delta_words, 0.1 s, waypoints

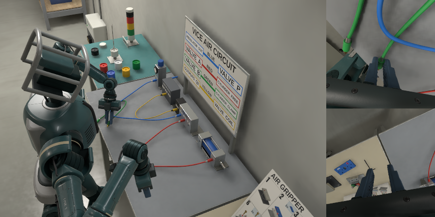R -44 969 691, 14 99 3, -22 0 97, 30. L -275 1241 1321, -7 90 -42, 98 -1 -19, 12. Base. Camera 1269, 1 65 76, 100 -1 0

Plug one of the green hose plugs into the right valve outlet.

R right 0 tipaway 0 L up 54 tipaway 0 close 12 B500500500
